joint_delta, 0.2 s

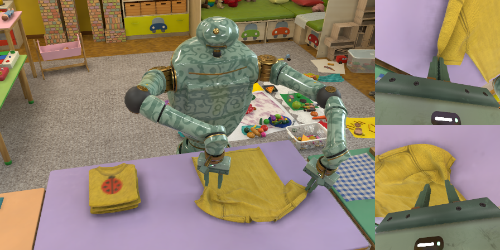R joints 124 27 -118 98 127 -81 115, 549 -128 816, -1 0 -100, -47 -88 0, 36. L joints 103 33 -99 64 137 -103 5, 614 236 767, -22 -15 -97, -80 -53 26, 3. Torso joints 169. Base. Camera 1423 -425 1683, -81 19 -55, 23 97 -1

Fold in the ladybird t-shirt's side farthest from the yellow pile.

R491527514503495479413500 L500500500500500500500497
